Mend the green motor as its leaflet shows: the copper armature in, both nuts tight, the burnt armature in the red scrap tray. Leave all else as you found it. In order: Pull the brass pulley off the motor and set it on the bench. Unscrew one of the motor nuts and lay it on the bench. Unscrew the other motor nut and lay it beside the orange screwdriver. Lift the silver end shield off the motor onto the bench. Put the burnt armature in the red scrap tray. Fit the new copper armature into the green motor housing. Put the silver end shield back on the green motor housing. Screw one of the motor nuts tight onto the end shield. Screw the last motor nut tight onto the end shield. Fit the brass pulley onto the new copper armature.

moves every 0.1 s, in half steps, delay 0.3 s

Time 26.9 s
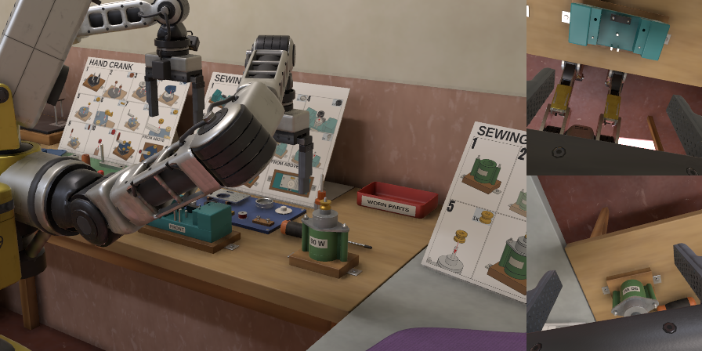C518 R501595537500600500419500558110e488558469 L452583606500600500581500442110e381542614

hold
R503500494496526498500
R505500484492566495500
R508500477491592493500
R508500475491598491500e462456500
R508500477491598487500
R508498477491600485500
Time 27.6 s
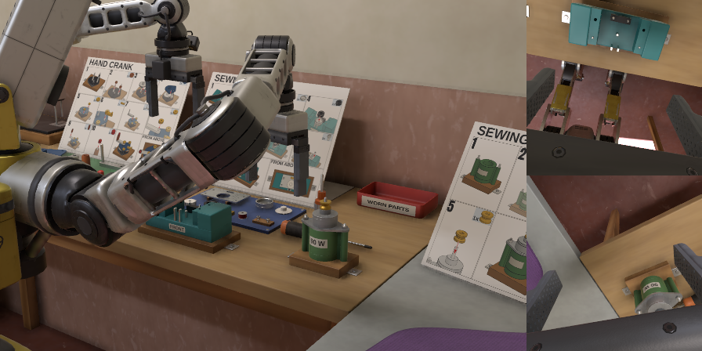C518 R502595535502600496441504580110e486556468 L452583606500600500581500442110e381542614

R508498477492600483500
R508498475492598481500e471472509
R508500475494598477500e488490503
R510500475494598475500e498498500
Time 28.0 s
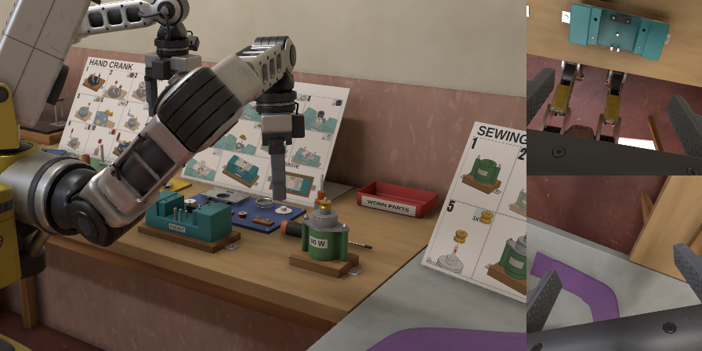C518 R503595530505599487510513599110e478546469 L452583606500600500581500442110e381542614

R508500477496594474500e496494504
R508500479496590474500e496496502
R505498484498566480500e496498502
R503500492499532490500e498498502
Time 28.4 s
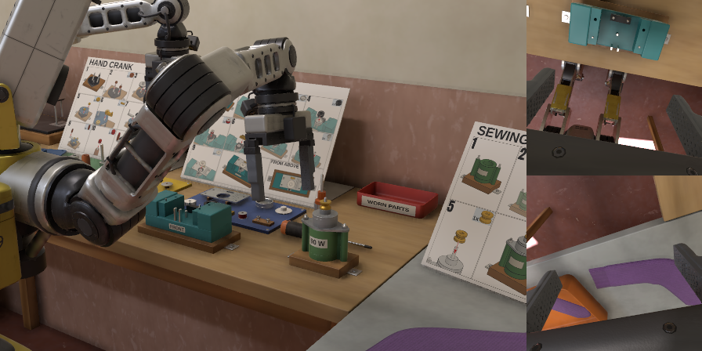C518 R505595525508597477575509566110e474543470 L452583606500600500581500442110e381542614

hold
R500500500
hold
R500494500 L500496500
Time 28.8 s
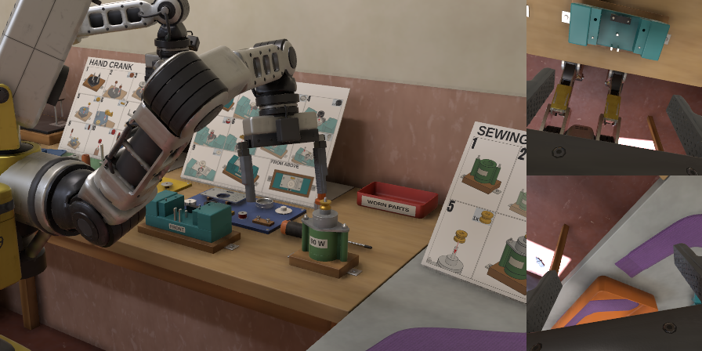C518 R506595522510596472595500532110e473542471 L452583606500600500581500442110e381542614

R500482500e500484500 L500484500e500484500
R500468500e502466500 L500466500e500466500
R500454500e500454500 L500452500e500454500
R500446500e498452502 L500446500e502454496
R500448500e498454502 L500448500e502456496
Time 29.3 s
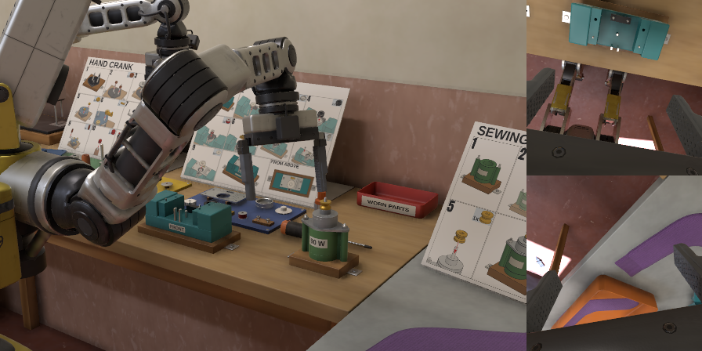C518 R506593522510596472594500533110e473541471 L452581606500600500581500442110e382541614

R500456500e500458500 L500456500e500458500
R500460500e502460500 L500460500e500458502
R500460500e502458500 L500460500e500458502
R500460500e500458500 L500460500e500456500
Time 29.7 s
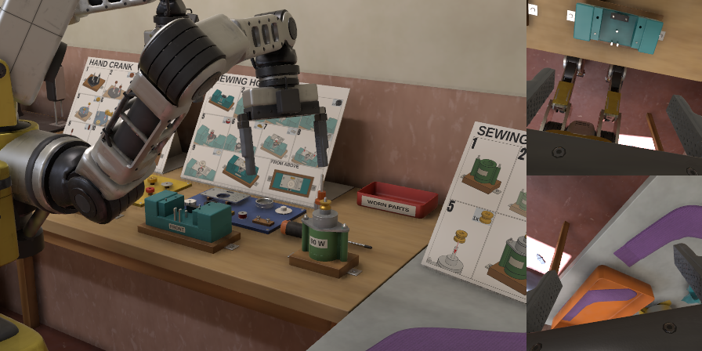C518 R506582522510596472594500533110e472531471 L452570606500600500581500442110e382531613

R500466500e502460500 L500466500e498458502
R500480500e504470500 L500480500e498470504
hold
hold
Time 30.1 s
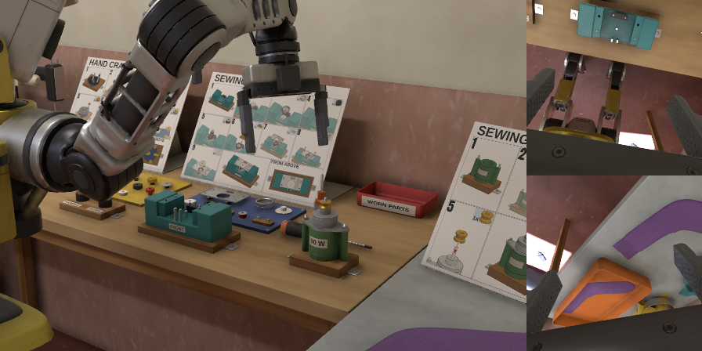C518 R506573522510596472594500533110e473522471 L452562606500600500581500442110e382522613

hold
hold
hold
L500498500 B504500498
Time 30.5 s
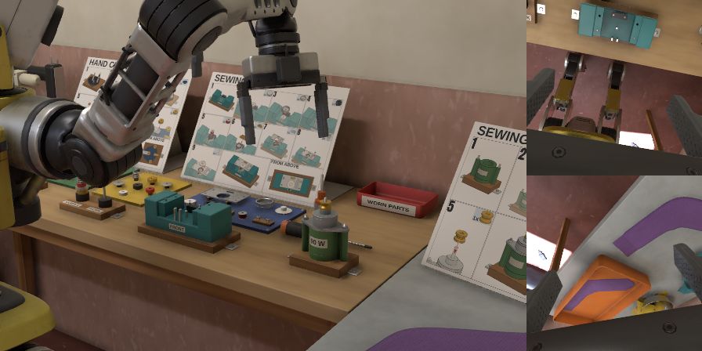C518 R506571522510596472594500533110e473518470 L452559606500600500581500442110e381518614

B516500492
B532500485
B546499479
B553499476
B551499476
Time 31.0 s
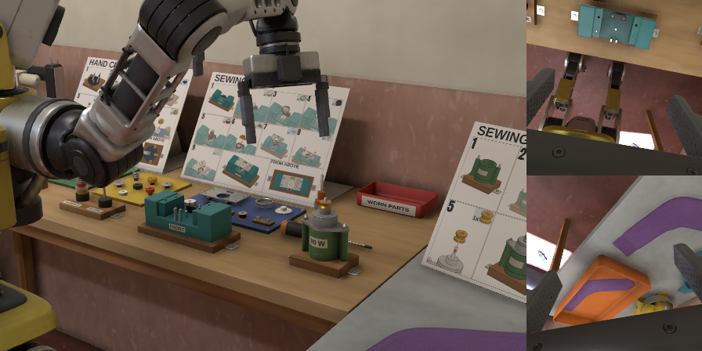C518 R507571522510596473595499532110e474518472 L454559607501600500581500441110e384518616

L500500498 B542499480
B528499487
hold
hold
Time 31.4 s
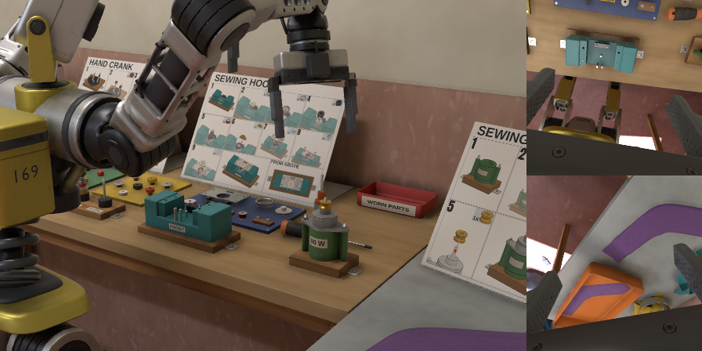C518 R520571531508596472597500526110e482518482 L472559620500600500577500436110e402518632

hold
hold
hold
L500500502
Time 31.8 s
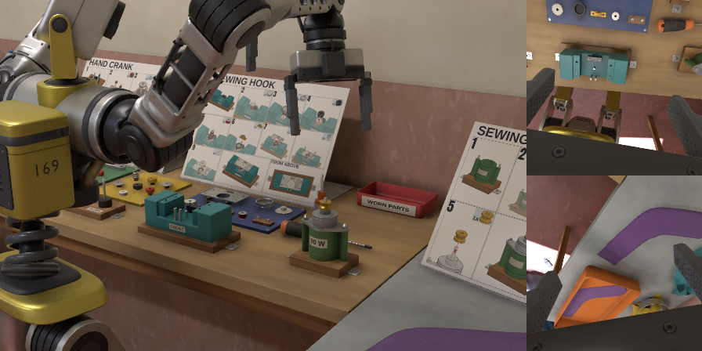C518 R524571534507596471597500523110e486518486 L478559623500600500575500434110e409518637

hold
hold
hold
hold
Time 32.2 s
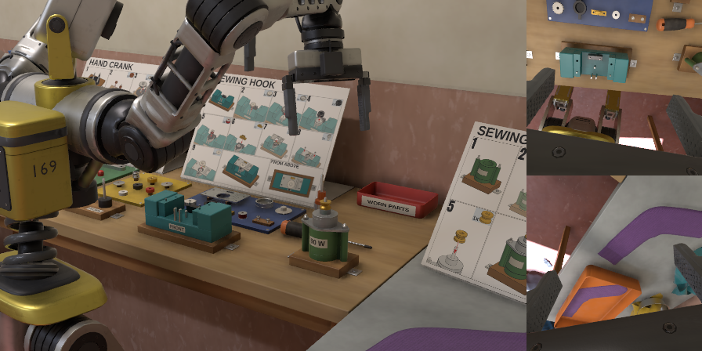C518 R523571533507596471597500524110e485518486 L478559623500600500575500434110e408518637

R502502496502504500500
R505508490506508501500
R510514483510512501500e506526474
R512520479512516501500e511540465
R514530477514520503500e514548461
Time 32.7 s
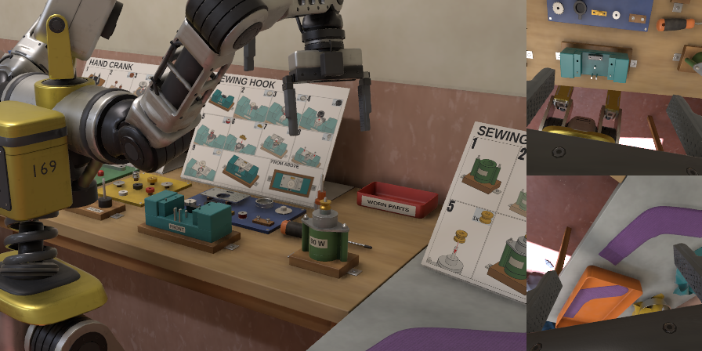C518 R524571533507596472598500522110e485518485 L478559623500600500575500434110e408518637

R514538479516522503500e516556461
R513546485518524506500e520568460
R515554493519524508500e527578464
R514560503519522510500e533584473
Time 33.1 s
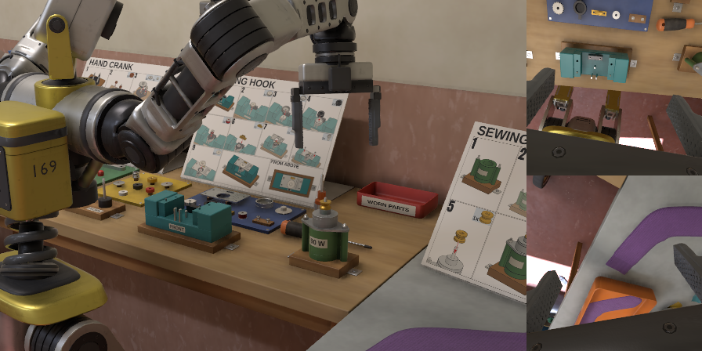C518 R526577529502598481600500509110e487526479 L478559623500600500575500434110e408518637

R511564515517520512500e538586483
R509566531513518511500e545588496
R506564547511514509500e551586513
R502560560509510509500e554582525
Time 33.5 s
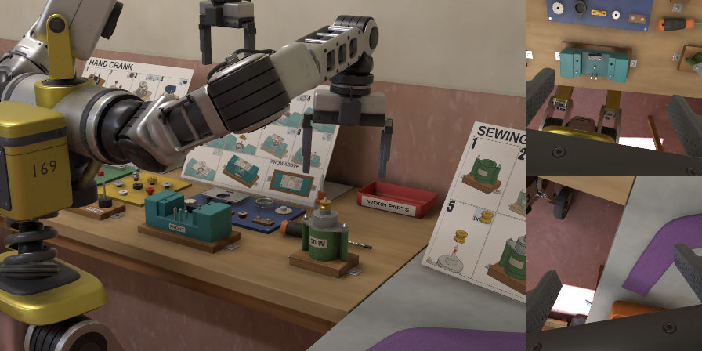C518 R529589528494600496600506492110e493542471 L478559623500600500575500434110e408518637

R499552572507506507500e557574538
R496542580e556558547
R494532584
R490524581500498498500e550534561
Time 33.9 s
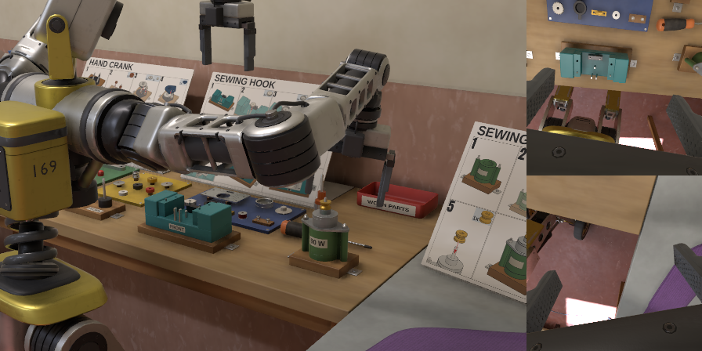C518 R530602539486599505598514484110e503560473 L478559623500600500575500434110e408518637

R491514577499496494500e542520562 Le500498502
R491506571497496490500e538506562 Le500502502
R492500566495496487500e533498559 Le500504498
R491498555495496489500e527496553
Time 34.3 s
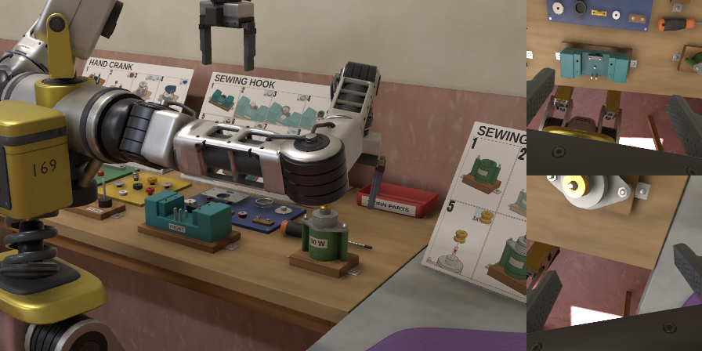C518 R529608556486599505598514484110e514571485 L478559623500600500575500434110e408518637

R494496546497498490500e520490544 Le500500500
R495496536499498490500e511488533
R498496526499498492500e509492527
R499496514e504494516
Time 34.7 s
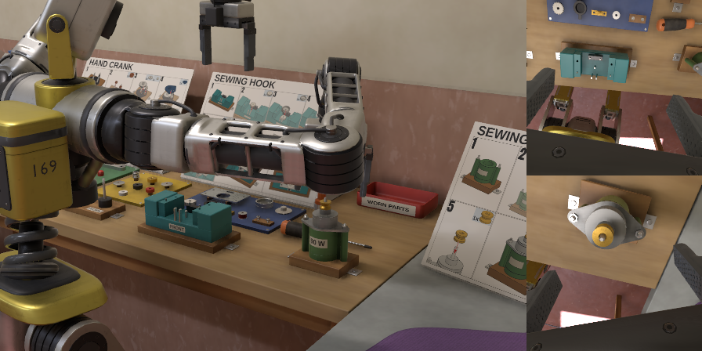C518 R527608569495600501599506487110e522571498 L478559623500600500575500434110e408518637

R499498506500500498500
hold
hold
R498516500500500500460 L473500506
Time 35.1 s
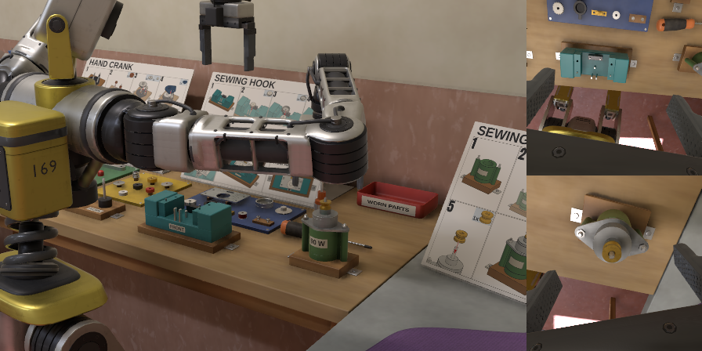C518 R527608574499600500599501487110e524569504 L478559623500600500575500434110e408518637

R496536500500500500460 L441500512
R494548499500500500460 L410498520
R496546500500500500466 L394498520e398484543
R500532498 L402500519e406490533
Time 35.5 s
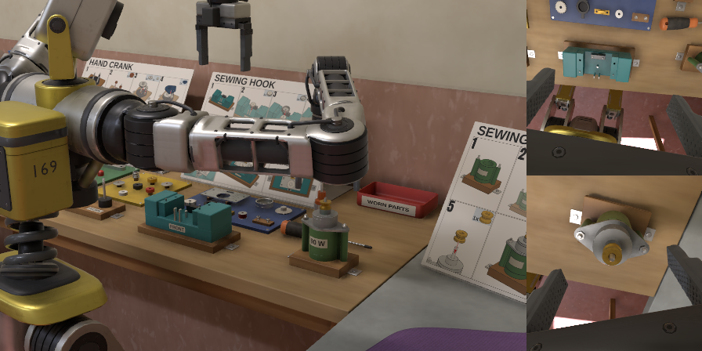C518 R526610574500600500599500487083e524569504 L474559624500600500575500434110e407518638

R500514500500500498462 L424500515e429498523
L459500508
R500502500
hold
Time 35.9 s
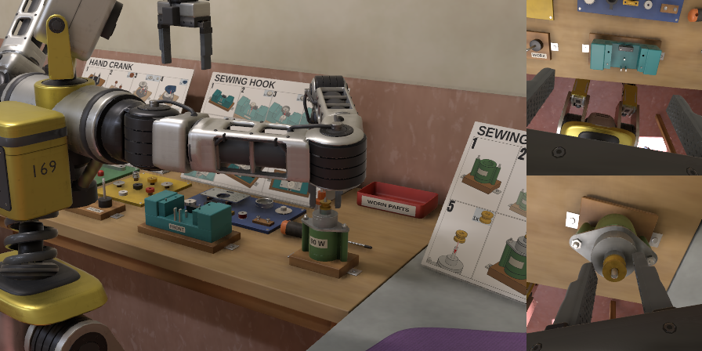C518 R526618574500600500599500487023e523572502 L454559628501600500575499434110e387515647

hold
hold
R502478500
R503458494500504500500
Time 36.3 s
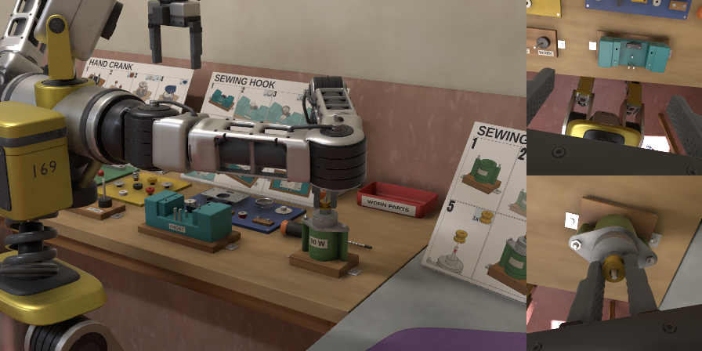C518 R526618574500600500599500487021e523572502 L451559628500600500575500434110e382515649

R505468468500522500500
R510500439500544500500
R516534419500560502500
R516556417500564502500
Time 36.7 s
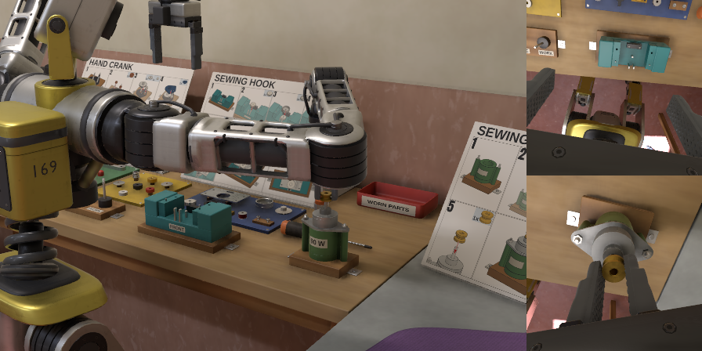C518 R526613573501600501599499485021e523571502 L451559629500600500575500434110e382515649

R514572421498566500500
R513582429498566500500
R511590443500566500500
R508592455500562500500
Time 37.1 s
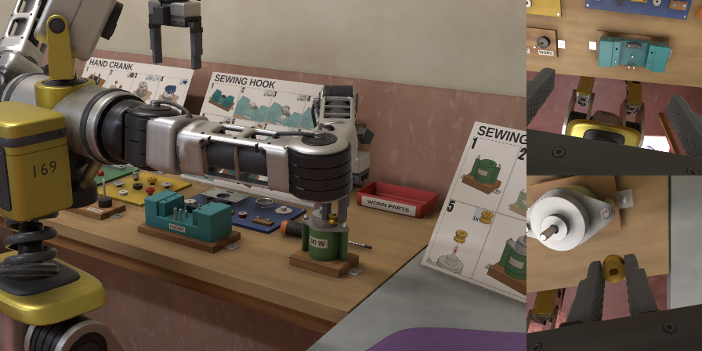C518 R529621557500600500583500444021e516571488 L451559628500600500575500434110e382515649

R505582470500544498500
R503566486500522498500
R502540496
R500518500500500500513
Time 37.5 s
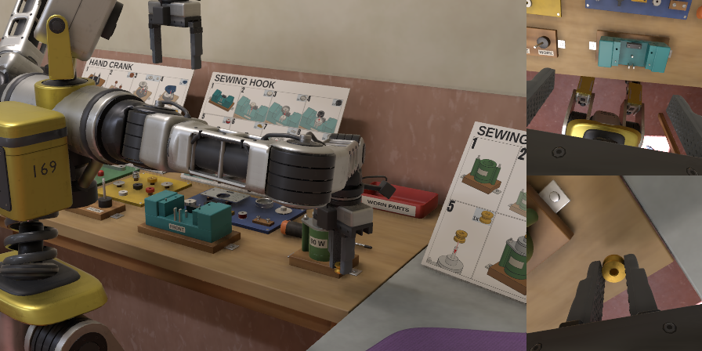C518 R531640545500600499549500413021e509570478 L451559628500600500575500434110e382515649

hold
R500500500500500500500
R500500500
hold
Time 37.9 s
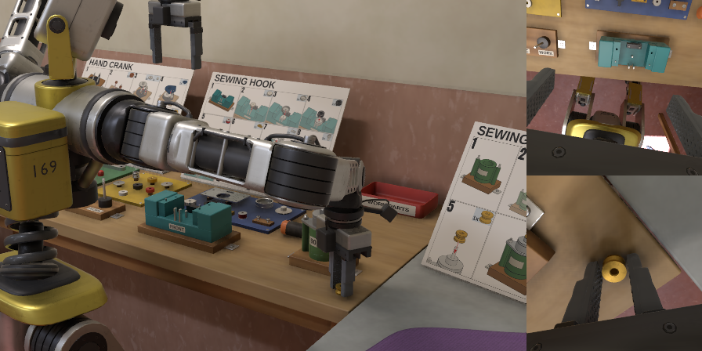C518 R531647544500600500545500410034e510571479 L451559628500600500575500434110e382515649

hold
R500484500
R500462502500502500496
R497426508500512500500
R492396519500524500494
R482384539500530500500
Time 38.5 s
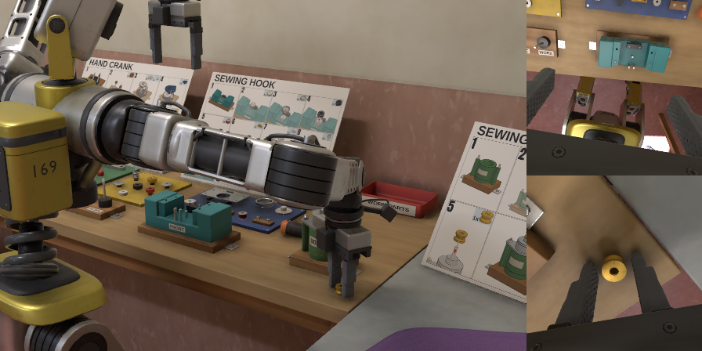C518 R531646544500600500544500410034e509571478 L451559628500600500575500434110e382515649

R474390558500532502496
R469406577500532502500
R463426595500532500495e558498590 Le500500502
R458458608500532500500
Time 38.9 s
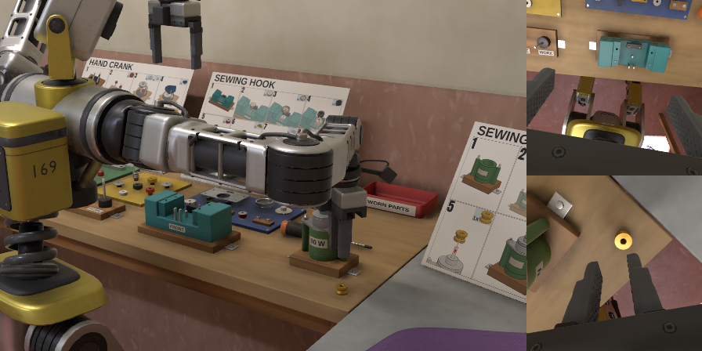C518 R529627548501600500531500405026e510570479 L451559628500600500575500434110e382515649

R457492610500530500500
R466536583500526502500
R479564550500520502500
R490560521502512500500
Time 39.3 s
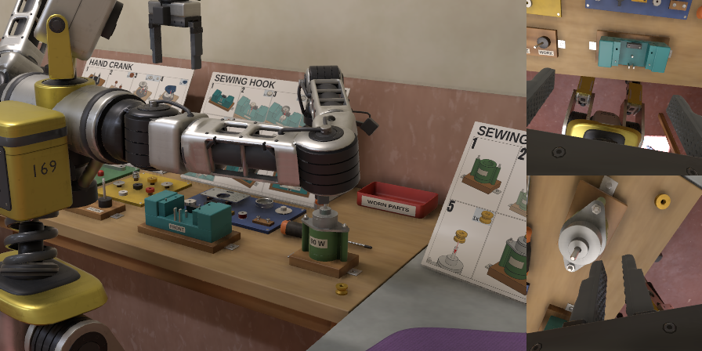C518 R522611567501600500508500400017e521570496 L451559628500600500575500434110e382515649

R497540508502504500497
R500518500500500500497
hold
R500500500
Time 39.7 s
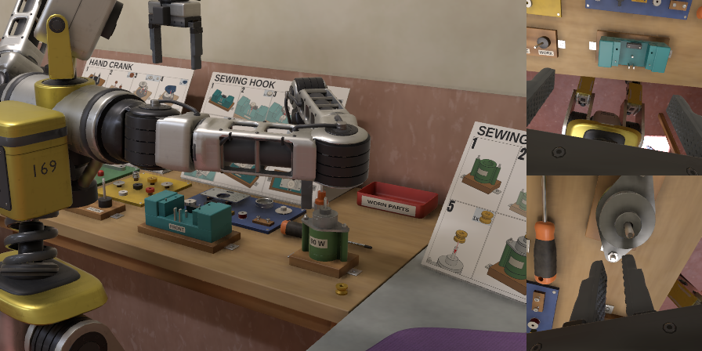C518 R517621580500600500493500400017e525573509 L451559628500600500575500434110e382515649

hold
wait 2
R500506500
R500514500
R500516500
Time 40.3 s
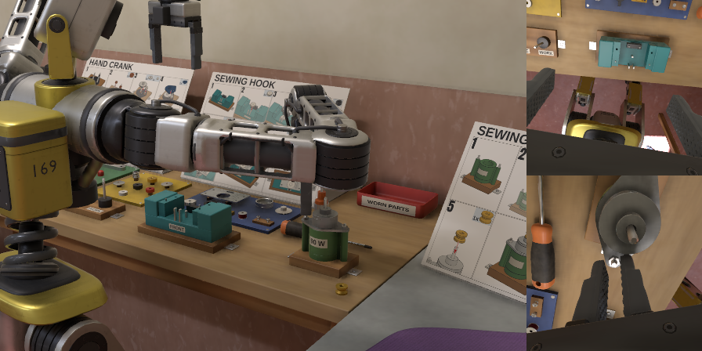C518 R517623580500600500493500400014e525574509 L451559628500600500575500434110e382515649

R500512500
R500508500502500500500
hold
hold
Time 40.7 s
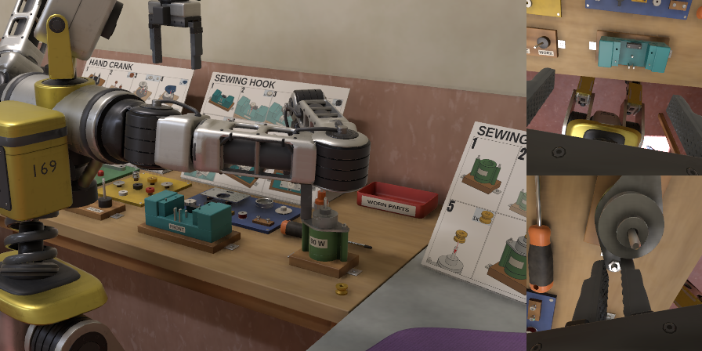C518 R517626580500600500493500400014e525575509 L451559628500600500575500434110e382515649

R500500500
R500500500500500500486
hold
hold
hold
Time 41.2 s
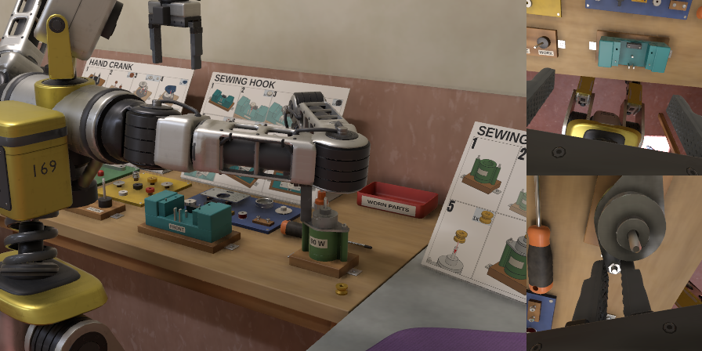C518 R517626580500600500493500400014e525575508 L451559628500600500575500434110e382515649

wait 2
R500500500500456500500
R500500500500412498500
R500500500500392498500e500496498
R500500500500392500500
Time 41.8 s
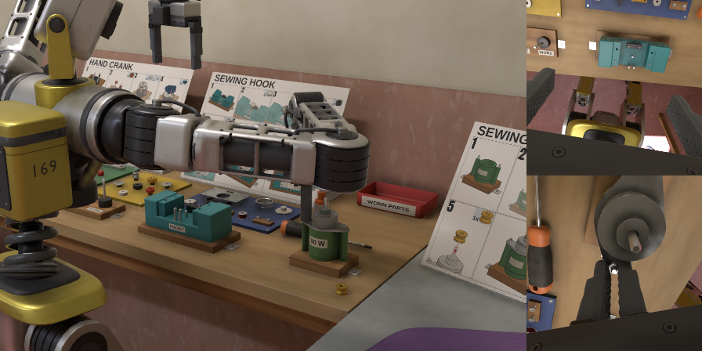C518 R517626580500600500496500400009e525575508 L451559628500600500575500434110e382515649

R500500500500392500500
R500500500500392500500
R500500500500390500500
R500500500500390500500e500496498
